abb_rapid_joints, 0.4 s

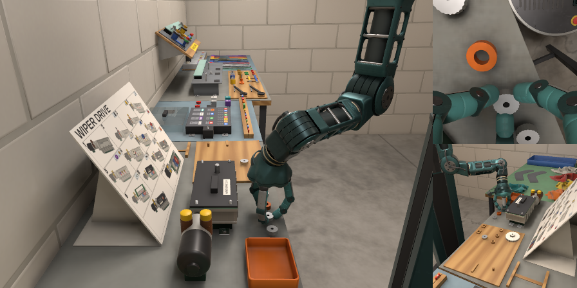R joints -62 -1 92 -40 -95 -87, 275 219 866, -1 0 -100, -84 55 0, 19, tips 0 -15 151, 16 9 152, -18 10 152. Torso joints 832. Base. Camera 124 873 1329, 36 -85 -39, -92 -39 -2
MoveAbsJ [-62.1,-0.9,92.5,-39.8,-94.9,-87.2], vmax, fine, tool0;
g_MoveTo 19.1;
Set_thumb [0.0,-15.2,151.1];
Set_index [15.6,9.0,151.7];
Set_middle [-17.6,10.2,151.9];
Set_torso [831.9];
Set_base [0.0,0.0,0.0];

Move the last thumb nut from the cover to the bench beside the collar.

MoveAbsJ [-62.1,-0.8,92.4,-39.8,-94.9,-87.2], vmax, fine, tool0;
g_MoveTo 21.3;
Set_thumb [0.0,-16.2,151.1];
Set_index [17.0,9.8,152.1];
Set_middle [-18.9,10.9,152.1];
